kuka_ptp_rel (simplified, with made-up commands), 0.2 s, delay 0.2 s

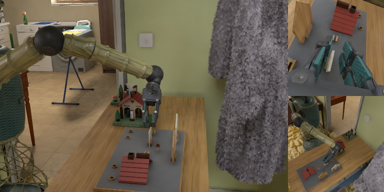R joints 124 17 32 74 103 94 133, 886 -340 927, -10 -73 -68, -99 14 -1, 26. Torso joints 474. Camera 901 -1570 1469, -3 94 -33, 100 2 -2

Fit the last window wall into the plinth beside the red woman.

PTP_REL {A1 -0.84, A2 -0.12, A3 -0.12, A4 -0.02, A5 -0.19, A6 -0.55, A7 0.60}
